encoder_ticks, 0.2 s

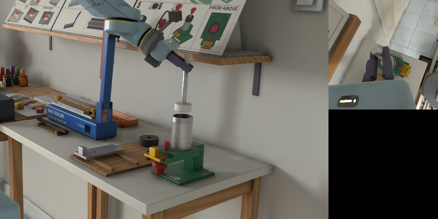R joints -42 38 -44 104 -68 40 -75, 634 -43 277, 45 -73 -51, -86 -51 -1, 11. Torso joints 515. Base. Camera -140 -811 425, 66 72 -23, 74 -67 5
1575,2478,1551,3230,1278,2506,1191,11,515,0,0,2048

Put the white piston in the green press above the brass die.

1573,2482,1548,3236,1275,2499,1204,0,515,0,0,2048
